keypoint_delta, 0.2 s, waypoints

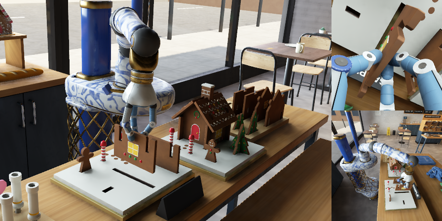R -57 422 990, -6 100 -5, 62 8 78, 5, tips 0 -16 146, 5 5 146, -7 5 145. Base. Camera 573, 2 33 94, 100 -6 0

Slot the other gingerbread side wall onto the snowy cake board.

R500525499503501501497500493t500508496i491493494m507495496 B500500500
